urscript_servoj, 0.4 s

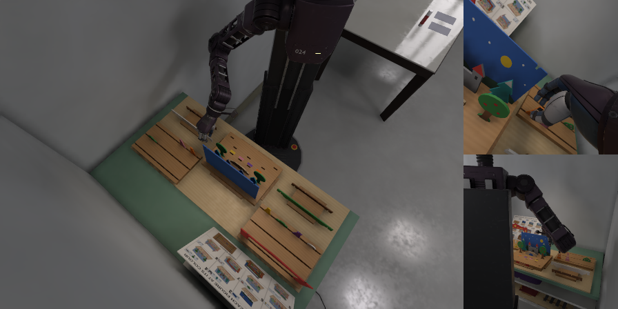R joints -27 36 7 123 2 -64 53, 345 -352 1021, 10 -6 -99, 84 -52 12, 18, tips 12 24 105, 20 54 105, 5 54 105, -8 34 55, -18 33 50. Torso joints 915. Base. Camera 846 -175 1953, -42 -6 -90, -14 99 0
servoj([-0.4737, 0.6309, 0.1180, 2.1462, 0.0299, -1.1232, 0.9169])
rq_move(199)
set_thumb([0.012, 0.024, 0.105])
set_index([0.020, 0.054, 0.105])
set_middle([0.005, 0.054, 0.105])
set_ring([-0.008, 0.034, 0.055])
set_little([-0.018, 0.033, 0.050])
set_torso([0.915])
set_base([0.000, 0.000, 0.0000])

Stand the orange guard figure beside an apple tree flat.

servoj([-0.4284, 0.7635, 0.1396, 1.8622, 0.2379, -0.9243, 0.8604])
set_thumb([0.012, 0.024, 0.104])
set_ring([-0.009, 0.034, 0.055])
set_little([-0.018, 0.032, 0.050])
